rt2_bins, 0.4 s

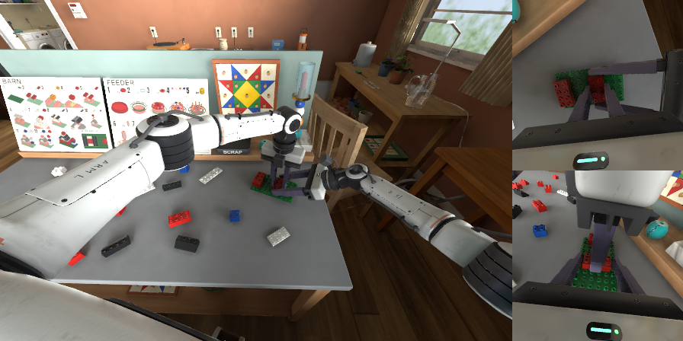R 594 71 23, 10 85 -51, 99 -12 0, 73. L 592 74 26, 0 0 -100, -12 -99 0, 30. Base. Head 17 44. Camera 146 24 513, 69 22 -69, 30 -95 0

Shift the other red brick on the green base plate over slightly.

0 128 128 128 128 128 128 109 127 128 134 128 128 128 255 128 128 128 128 128
